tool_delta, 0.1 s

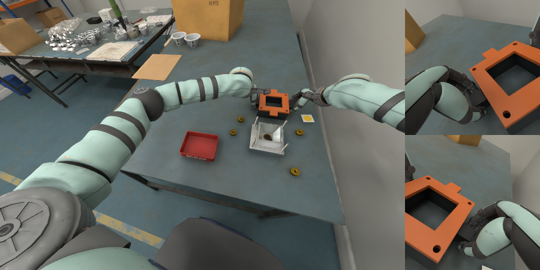R 325 438 410, -33 94 9, 28 0 96, 22, tips 13 21 104, 19 56 105, 3 57 105. L 184 437 450, 33 94 -10, -28 0 -96, 23, tips 13 -22 104, 19 -57 105, 3 -57 105. Base. Camera 464, -9 83 56, 99 11 0

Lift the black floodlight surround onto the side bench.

R501499498500500500508t500494500i500506500m500506500 L500500498500500500509t500507500i500494500m500494500 B500500500
